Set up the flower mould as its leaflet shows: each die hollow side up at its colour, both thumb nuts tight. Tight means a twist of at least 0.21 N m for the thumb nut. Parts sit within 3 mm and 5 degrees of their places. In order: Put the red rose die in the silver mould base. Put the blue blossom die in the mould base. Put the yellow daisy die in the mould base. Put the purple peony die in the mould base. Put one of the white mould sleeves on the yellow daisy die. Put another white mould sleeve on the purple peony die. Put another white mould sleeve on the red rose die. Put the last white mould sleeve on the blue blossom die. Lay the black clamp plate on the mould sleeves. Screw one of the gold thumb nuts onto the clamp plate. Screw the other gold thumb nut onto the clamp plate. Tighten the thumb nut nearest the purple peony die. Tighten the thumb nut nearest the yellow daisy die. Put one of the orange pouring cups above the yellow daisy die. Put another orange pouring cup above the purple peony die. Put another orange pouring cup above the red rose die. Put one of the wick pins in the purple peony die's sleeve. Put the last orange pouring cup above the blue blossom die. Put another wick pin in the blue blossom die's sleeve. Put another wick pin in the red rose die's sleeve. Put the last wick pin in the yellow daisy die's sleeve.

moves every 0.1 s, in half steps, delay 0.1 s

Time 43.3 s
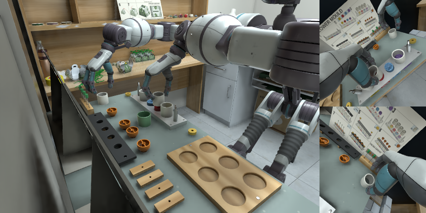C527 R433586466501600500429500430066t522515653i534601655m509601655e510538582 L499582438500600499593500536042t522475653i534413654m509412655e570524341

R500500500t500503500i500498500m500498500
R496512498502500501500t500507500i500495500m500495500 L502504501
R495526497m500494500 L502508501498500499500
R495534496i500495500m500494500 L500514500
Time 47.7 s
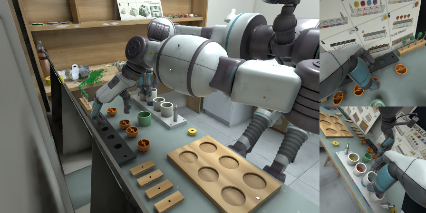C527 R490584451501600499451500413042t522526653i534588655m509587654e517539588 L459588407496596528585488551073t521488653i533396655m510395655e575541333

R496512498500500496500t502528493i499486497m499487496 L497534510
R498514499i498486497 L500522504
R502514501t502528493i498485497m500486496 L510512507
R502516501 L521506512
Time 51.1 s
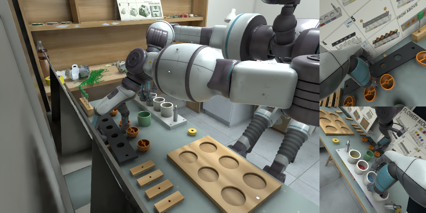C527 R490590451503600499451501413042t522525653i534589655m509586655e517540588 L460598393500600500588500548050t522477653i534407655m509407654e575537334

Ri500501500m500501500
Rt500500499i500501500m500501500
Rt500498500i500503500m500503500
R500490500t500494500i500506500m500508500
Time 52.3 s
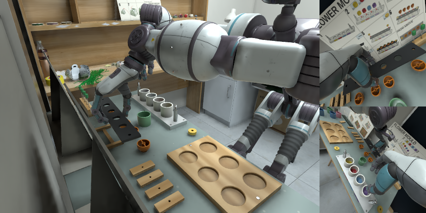C527 R482563459502600499460500408054t522521653i534595655m509595655e519538590 L464579398500600500587500549050t522477653i534407655m509407654e575526335

R430466577502488501500 L549458568500498500500e493466514
R428480581502490501500 L554474572501498498500
R425488582502490501500e524506518 L556482573501498498500e491490509
R425494582502490501500 L557490576499496497500e482488523
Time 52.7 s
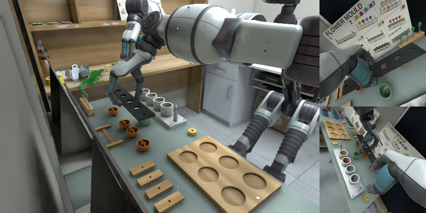C527 R468558476502600499468500405054t522521653i534595655m509595655e524540594 L475573413499600500586501551050t522477653i534407655m509407654e574521338

R426500580502490501500 L559494577e481484526
R432506576501490503500 L558500579e480484528
R439512568501490503500 L557500576501498498500e480488528
R456518550502490501500 L557506576e476496533
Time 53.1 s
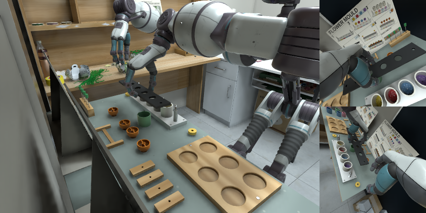C527 R454559492501600499475500403054t522521653i534595655m509595655e527541596 L487572428500600499585501552050t522477653i534407655m509407654e570518343

R469520532502492501500 L555510571501498498500e476500533
R484516515 L544518557e476502531
Re501500503 L528522538498498499500t503473494
L514518518e489508515
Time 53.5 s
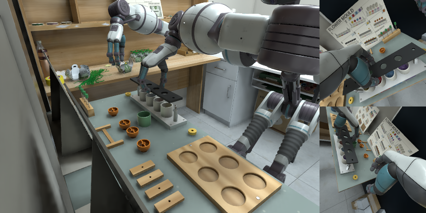C527 R450563496501600500478500402054t522521653i534595655m509595655e527543596 L497576440500600498585501553050t522477653i534407655m509407654e565518349

Le496506503
Re500502500 L503504499
hold
R500498500
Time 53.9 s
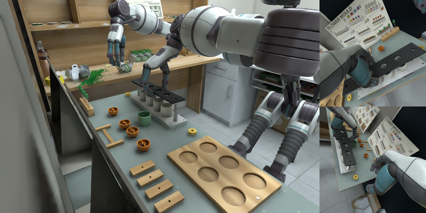C527 R449562496501600500478500402054t522521653i534595655m509595655e527541596 L497576440500600498584501554050t522477653i534407655m509407654e565518350

hold
hold
L501506498504500502500
L501512498506500505500
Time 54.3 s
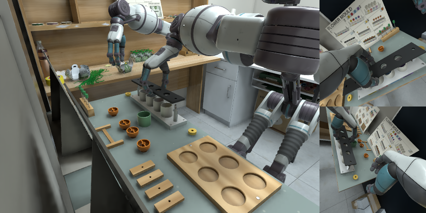C527 R450562496501600500478500402054t522521653i534595655m509595655e527541597 L497577441500600499584501554050t522477653i534407655m509407654e565519349

L499514497
L499510497
L500510500
L502508501
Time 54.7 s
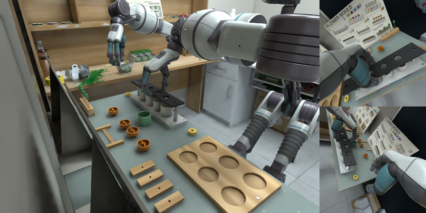C527 R450562496501600500478500402054t522521653i534595655m509595655e527541597 L497579440498600501584501554050t522477653i534407655m509407654e565522348

L504504502
L504502502
L503502504
L503502504
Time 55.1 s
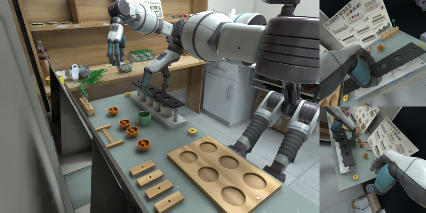C527 R450562496501600500478500402054t522521653i534595655m509595655e527541597 L497580441498600501584501554050t522477653i534407655m509407654e565522348

L502502501
L500504500
hold
hold
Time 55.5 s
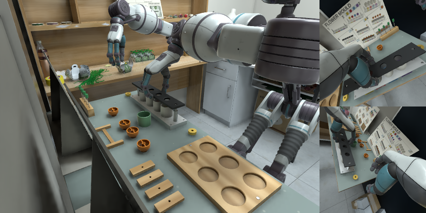C527 R450562496501600500478500402054t522521653i534595655m509595655e527541597 L497581441498600501584501554050t522477653i534407655m509407654e565523348

hold
L501506498501500503500
L501516498
L501522498
L500520500
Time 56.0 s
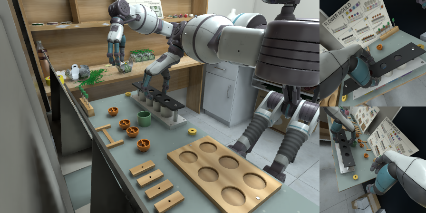C527 R450562496501600500478500402054t522521653i534595655m509595655e527541597 L497583440497600501584502554050t522477653i534407655m509407654e565525347

L499512502
hold
L500502500499500502500
hold
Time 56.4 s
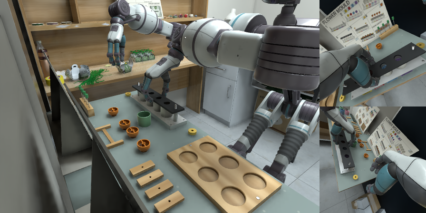C527 R450562496501600500478500402054t522521653i534595655m509595655e527541597 L497585441497600501584502554050t522477653i534407655m509407654e565525348

hold
R504512495500504500500t500502500i500497500m500498500 Lt502479496i499511498m499510497
R509528491500512500500i499498500 L500500500t501493499i500504499m500504499
R514548485500516500500t500508499i499495499m500495499 Lt500501500i500499500m500499500
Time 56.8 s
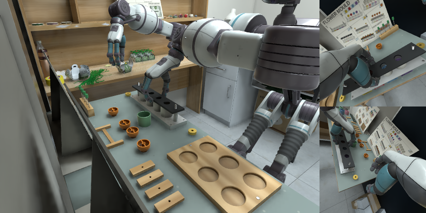C527 R450564495501600500476500403052t522522653i534593655m509594655e528542597 L497585441496600501584502554050t522477653i534407655m509407654e565525348

R518564480500516500500t500502500i500499500m500498500
R524576474500514500500t500504499i500497499m500497499 L500500500i500499500m500499500
R530580470500514500500t500498500i500501500m500501500 Lt500501500i500499500m500499500
R531576468497514501500e518502513 Lt500502500i500497500m500497500
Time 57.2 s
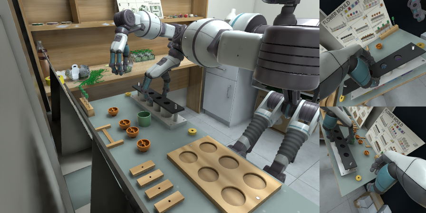C527 R454577491501600501466501406044t522527653i533590654m509591654e532544600 L497585441496600501584503554054t522479653i534405655m509405654e565525348

R528568469497514501500e515498510 L500498500t500505500i500495500m500495500
R521556479499514502500e510498507 L500488500m500496500
R511540490499512502500 L501476498t499502500i499498500m500498500e504478502
R504522497e506500505 L507460490500498500500
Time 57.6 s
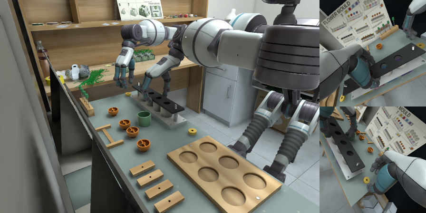C527 R459590486500600501456501410047t522525653i533592654m509592654e534543601 L497584441496600501584503554063t522484653i534400655m509400654e565524348

R500508500 L518446476499496497500
L539454450499496497500i500501500e539474456
R501498498500500500500e501500498 L553464426501496498500e558478435
R501498498 L565482411501496498500e570492423
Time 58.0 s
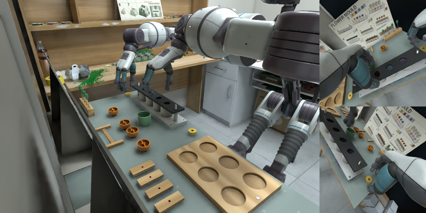C527 R459592486500600500455500411047t522525653i533592654m509592654e535542602 L503574434497600500583502556063t521484653i533400655m509400654e573518339

L568496408499496497500e576500421
L566498409499496497500e579500427
L567508412499494497500e584506427
L566520414499494497500
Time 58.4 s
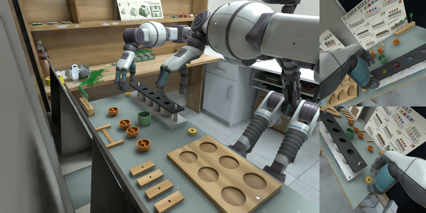C527 R460592486500600500455500411047t522525653i533592654m509592654e535543601 L516573415497600501581502558063t521484653i533401655m509400654e589519323

L562534417497496496500
L550556433498496495500
L534566452499496497500e543538470
L519564474499494497500e522528482
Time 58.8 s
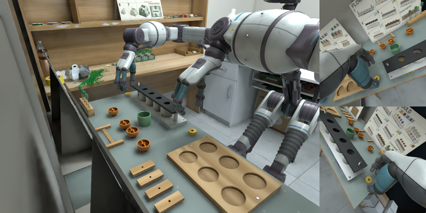C527 R460592485500600500455500411047t522525653i533592654m509592654e535543601 L528582399499600500579501561063t521484653i533401655m509400654e603526312

L508550488
L503526499
hold
hold
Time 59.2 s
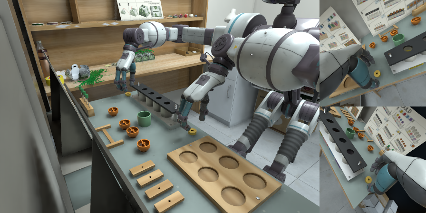C527 R460592486500600500455500411047t522525653i533592654m509592654e535543601 L530590397500600500578500562063t521484653i533401655m509400654e604529312

hold
R499514497500502500500t500503500i500497500m500497500 L496514498t500496500i500504500m500503500
R496526494t500504500i500496500m500495500 L493526497t500495500i500505500m500505500
R496534494i500496500 L495534497t500495500i500505500m500505500
R497532496t500503500i500496500m500495500 L496532498500498500500t500496500i500506500m500505500
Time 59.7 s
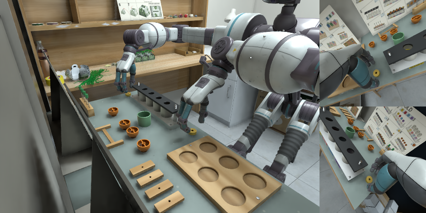C527 R459595485500600500454501411041t522528653i533589654m509588654e534543601 L529594397500600500578500562055t521480653i533405655m509404654e604532312

R500526500t500503500i500496500m500495500 L500528500t500496500i500506500m500505500
R502518501i500496500m500495500 L500518500t500496500i500506500m500505500
R500508500t500503500i500496500m500495500 L500508500t500496500i500506500m500505500
R500504500i500496500m500495500 L501502498t500496500i500507500m500505500e499494502
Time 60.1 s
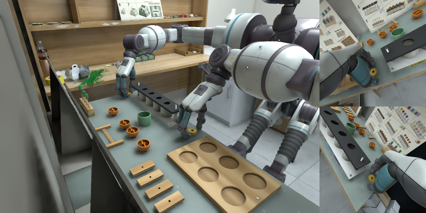C527 R459600485500600500454500411032t522531653i533584654m509582654e534544601 L529599397500600500578500563044t522476653i533412655m509410654e603535312

Rt499503500i500496500m500495500 Lt500496500i500507500m500505500
Rt499503500i500496500m500495500 Lt500495500i500507500m500505500
Rt500503500i500496500m500495500 Lt500495500i500507500m500505500
Rt500504500i500496500m500495500 Lt500495500i500507500m500505500
